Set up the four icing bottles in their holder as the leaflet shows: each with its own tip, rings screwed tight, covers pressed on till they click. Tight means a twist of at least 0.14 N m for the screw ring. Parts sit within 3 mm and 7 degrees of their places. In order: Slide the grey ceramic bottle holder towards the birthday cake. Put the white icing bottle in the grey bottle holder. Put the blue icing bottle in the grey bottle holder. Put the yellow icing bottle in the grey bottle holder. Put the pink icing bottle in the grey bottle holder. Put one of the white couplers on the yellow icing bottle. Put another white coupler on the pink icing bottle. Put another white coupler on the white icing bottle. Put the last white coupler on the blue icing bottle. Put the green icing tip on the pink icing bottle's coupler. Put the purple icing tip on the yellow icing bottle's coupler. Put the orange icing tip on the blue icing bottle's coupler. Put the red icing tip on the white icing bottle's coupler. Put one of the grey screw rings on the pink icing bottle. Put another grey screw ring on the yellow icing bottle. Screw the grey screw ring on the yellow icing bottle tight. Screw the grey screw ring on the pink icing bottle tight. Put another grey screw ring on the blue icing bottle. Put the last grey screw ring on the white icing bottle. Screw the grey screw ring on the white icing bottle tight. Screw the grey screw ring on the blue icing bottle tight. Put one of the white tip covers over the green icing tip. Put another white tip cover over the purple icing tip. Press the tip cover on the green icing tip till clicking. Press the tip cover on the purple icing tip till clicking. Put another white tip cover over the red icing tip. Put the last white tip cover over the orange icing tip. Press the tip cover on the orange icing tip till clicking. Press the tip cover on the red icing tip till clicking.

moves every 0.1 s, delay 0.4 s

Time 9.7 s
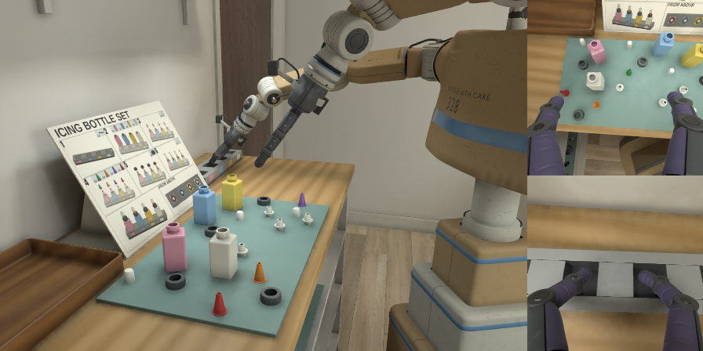C518 R459599592439578516526501596058t500463646i500537646e554524574 L503548434446584511520500598126t500575646i500426647e583476393

hold
hold
R504497499
R505497499
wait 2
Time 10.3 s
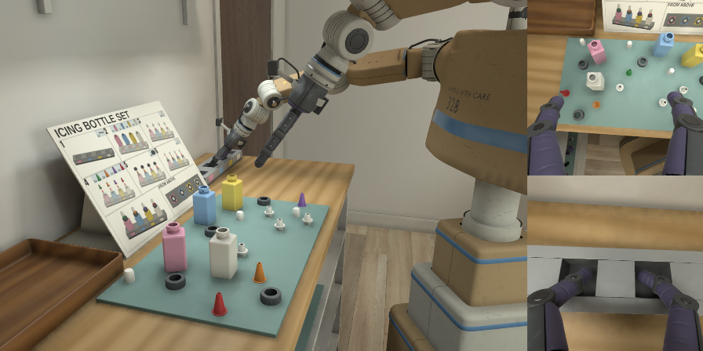C518 R458600592439578516526501596058t500463646i500537646e554525574 L503548434446584511520500598126t500575646i500426647e583476393

hold
Rt500505500i500495500
R503497499501499500500
Rt500505500
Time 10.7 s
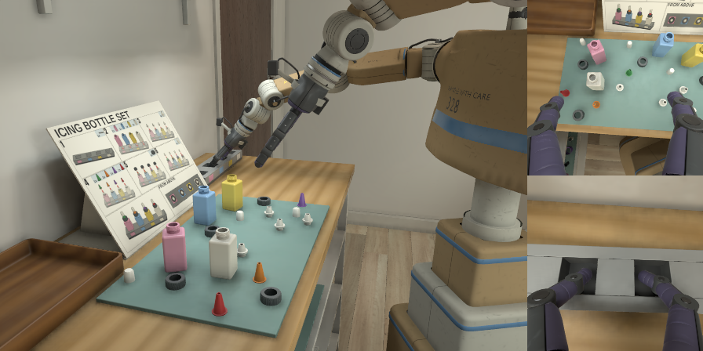C518 R459600592439578516526501596058t500463646i500537646e554524575 L503548434446584511520500598126t500575646i500426647e583476393

Rt500505500i500496500
R503498499t500505500i500496500
Rt500505500i500496500
Rt500499500i500496500
Rt500505499i500493499
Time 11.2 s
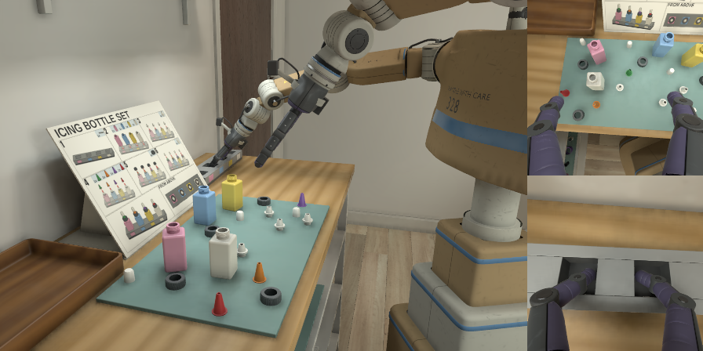C518 R459599592439578516526500597047t500469646i500532646e554524575 L503548434446584511520500598126t500575646i500426647e583476393

Rt500517495i500477493
Rt500527490i500464485
Rt500530488i500460482
Rt500530487i500459481
hold
R503496500t500529488
R503494500
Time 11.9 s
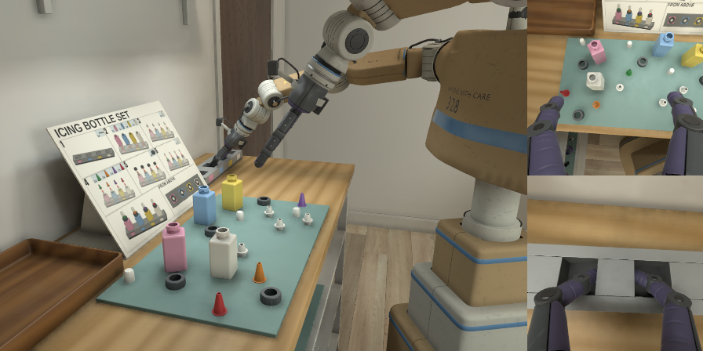C518 R459600592439578516526500597038t500473645i500528646e554524575 L503548434446584511520500598126t500575646i500426647e583476393

R503493500
R505492499
R510492498
R517492495
R526492492
R531492490
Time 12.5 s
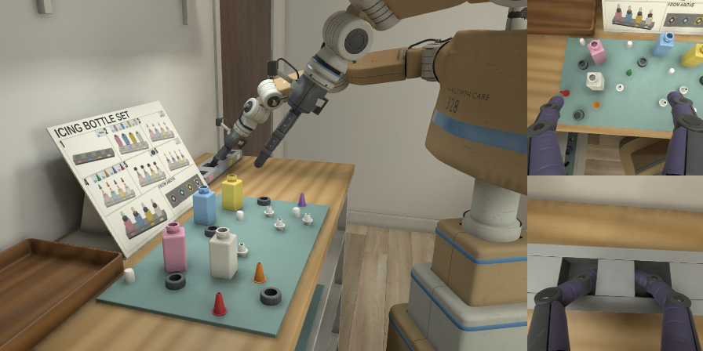C518 R459600592440578516526500597038t500473645i500528646e554523576 L503548434446584511520500598126t500575646i500426647e583476393

R531492489499501500500
R529493489
R529493489
R529492489
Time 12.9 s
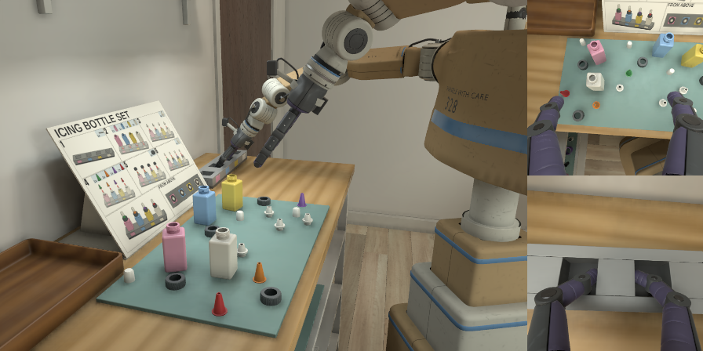C518 R469599589439578517526499597038t500473645i500528646e559517587 L503548434446584511520500598126t500575646i500426647e584475392

R530493489
R529492489
R530494489
R528493489
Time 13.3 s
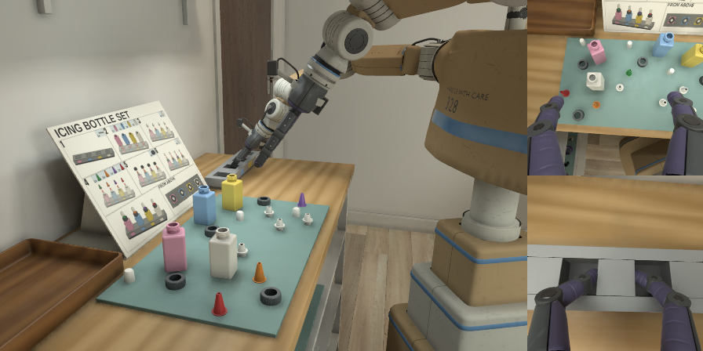C518 R481599585440578517527500596038t500474645i500528646e565514596 L503548434446584511520500598126t500575646i500426647e584476392

R530489489500501500500
R531489490
R529490490
R528492490
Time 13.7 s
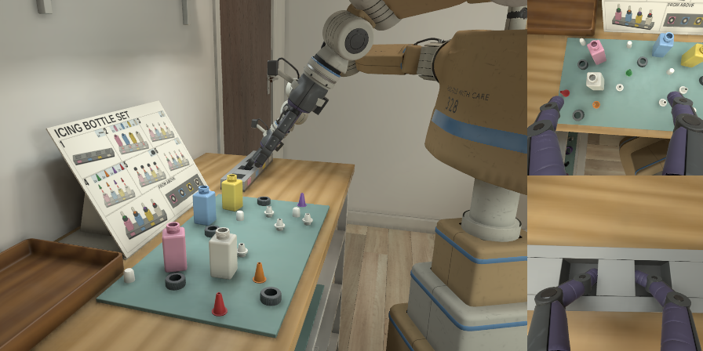C518 R493599581440578517527500596038t500474645i500528646e570514601 L503548434446584511520500598126t500575646i500426647e584476392

R528492490
R527492490
R529493490
R529493490
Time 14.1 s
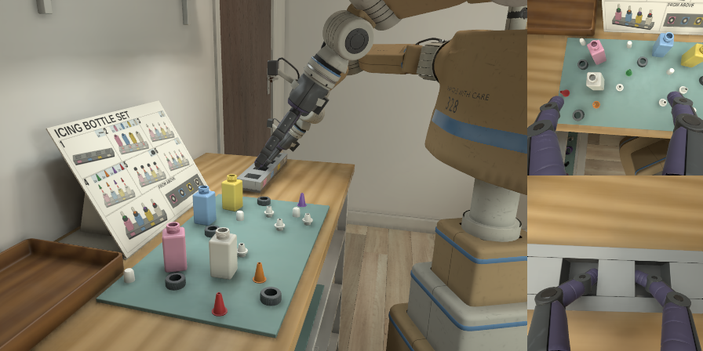C518 R504598577440578517527500596038t500474645i500528647e574513605 L503548434446584511520500598126t500575646i500426647e583476392

R529494490500501500500
R528493490e493495494
R529494490
R528494491
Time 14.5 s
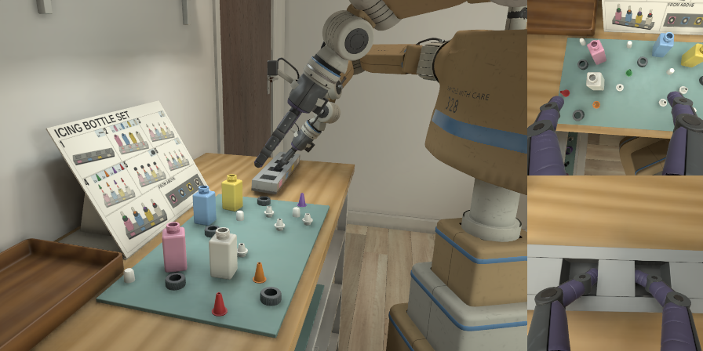C518 R515598574440578517527500596038t500474645i500528647e575513606 L503548434446584511520500598126t500575646i500426647e583476392

R526494492
R522494494
R513496496501501500500
R505498498
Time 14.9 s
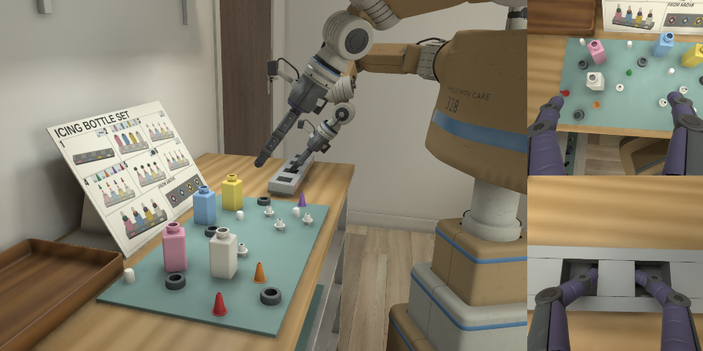C518 R527598570439578517528501596038t500474645i500528647e572513603 L503548434446584511520500598126t500575646i500426647e583476392

R502498499
hold
R503495499
hold
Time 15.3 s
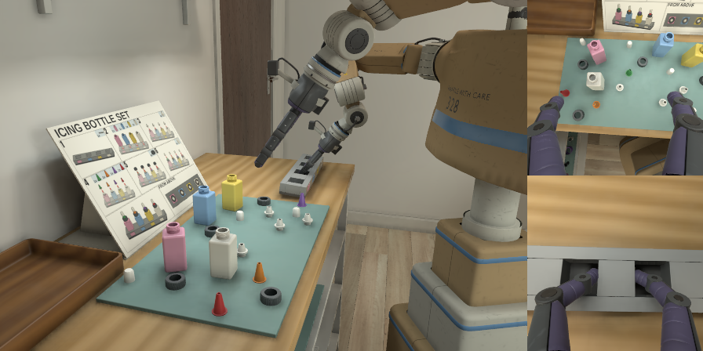C518 R532599568440578518528500596038t500474645i500528647e568513599 L503548434446584511520500598126t500575646i500426647e583476393

R504495499
hold
R502501499t500522492i500467487 Lt500495500i500506500
R502500499t500508498i500488497 L501501501t500488500i500512500
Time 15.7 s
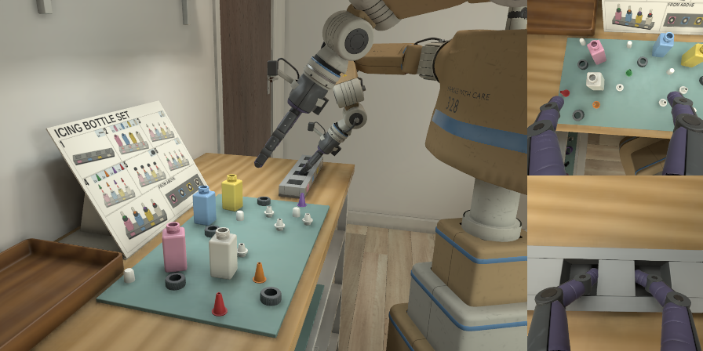C518 R532599568440578518528500596038t500474645i500528647e568513599 L503548434446584511520500598126t500575646i500426647e583476393

Rt500499500i500501500 L500503504t500488500i500511500
R502498500t500497500i500503500 L499505506t500490500i500511500
R502496500t500495500i500504500 L499506507t500493500i500511500
R502486498t500488500i500510500 L499506508t500495500i500511500
R499474495t500489500i500508500e494477490 L500505508500499500500t500495500i500511500
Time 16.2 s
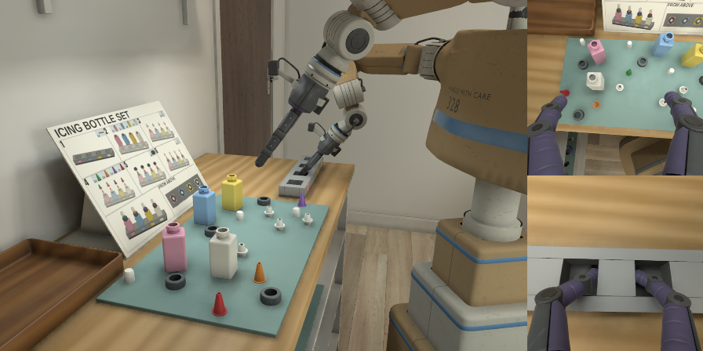C518 R532599568439577518528500596040t500473646i500530647e568514599 L503548435446584511520500598114t500566646i500435647e583476394

R489470484500500499500t500493500i500505499e484463475 L500506507t500494500i500511500
R478473472e480463464 L500506507t500493500i500511500
R471476465500501498500e482471462 L499506507t500492500i500504500
R470479463 L499506507t500492500i500504500
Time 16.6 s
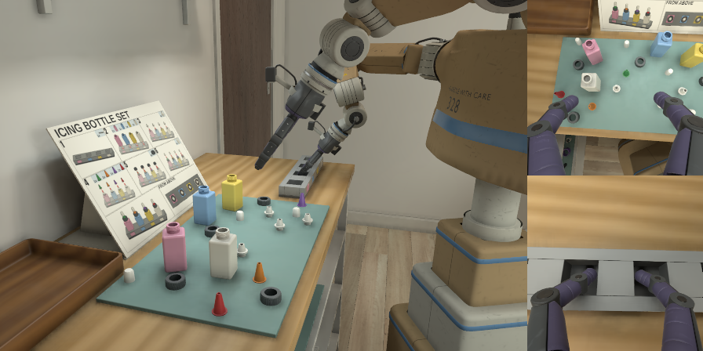C518 R531594567439578517528501596060t500462646i500538647e567509598 L502552439446584510519500598089t500555646i500450647e581478397

R470480463500500498500 L499506508t500492500
R470481462500500498500 L500505508501499500500t500501500i500506500
R470481462499500498500 L500505508t500491499i500521497
R469480462 L500506508t500496499i500505499
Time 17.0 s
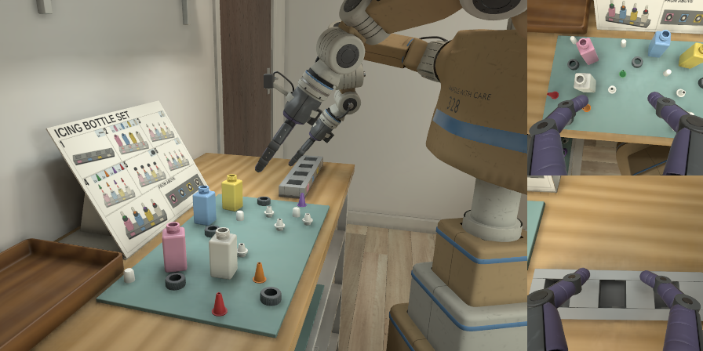C518 R519584554441579518529500596063t500460646i500540646e559496583 L501555442447584510519500598071t500546646i500458647e579480400

R469480463499500499500 L499506507t500497500i500494500
R469481463 L499505507i500489501
R470481463499500499500 L500504506t500501500
R469480462 L501503505
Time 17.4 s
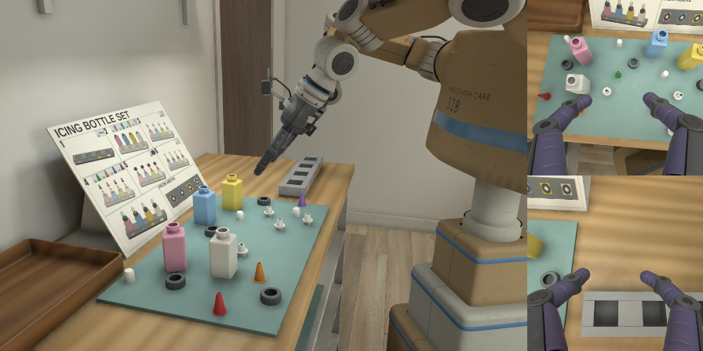C518 R507577540444581518529500596063t500460646i500540646e555492569 L500558446447584510518500598052t500539646i500471646e577483404

R469481463500499499500 L501501502
R470482464500500499500
R475484470499500500500
R481487477
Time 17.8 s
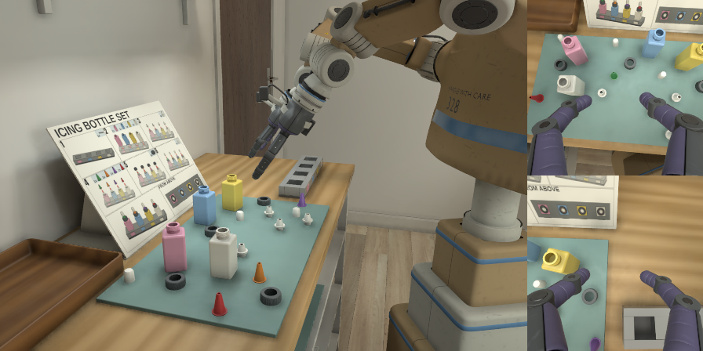C518 R492569523446583517530500595063t500460646i500540646e553491552 L500561449447584510518500598061t500539646i500462647e576484406

R490492488500500501500
hold
hold
hold
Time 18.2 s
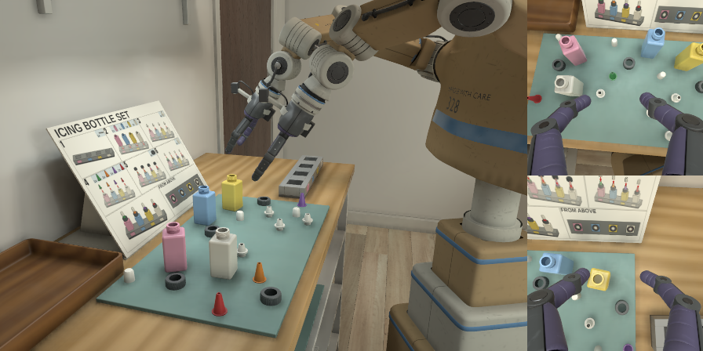C518 R479562508449584516530500596063t500460646i500540646e555494532 L499561449447584510518500598062t500539646i500461647e576485406

hold
hold
R501499502
R501500503
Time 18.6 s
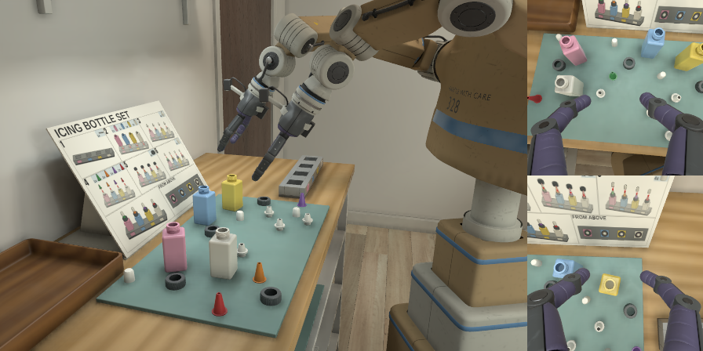C518 R478562507448584516530500596063t500460646i500540646e555495529 L499561449447584510518500598062t500539646i500461647e576485406

hold
hold
hold
B503505499
